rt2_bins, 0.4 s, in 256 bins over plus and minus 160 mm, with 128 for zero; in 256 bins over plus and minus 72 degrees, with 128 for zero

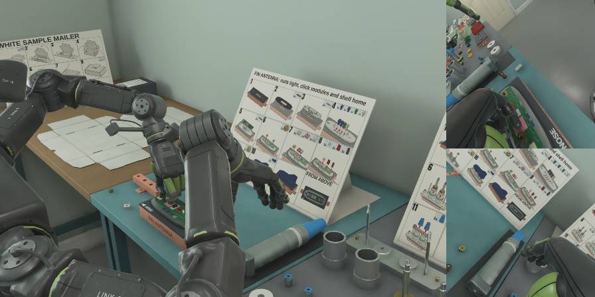R 410 -274 153, 0 1 -100, 98 18 1, 96, tips 15 -12 123, 21 106 124, 4 106 125, -13 107 122, -28 104 102. L 411 35 53, -3 2 -100, 11 99 2, 8, tips 18 -30 106, 18 -63 108, 6 -43 73, -10 -40 63, -21 -39 59. Base. Camera -93 -928 641, 53 75 -40, 80 -59 -6

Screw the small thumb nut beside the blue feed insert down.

0 128 128 128 128 128 128 0 128 128 128 128 128 128 128 128 128 128 128 128 128 128 128 128 129 128 129 127 194 234 128 128 128 128 128 128 128 128 128 128 128 130 128 128 128 128 128 128
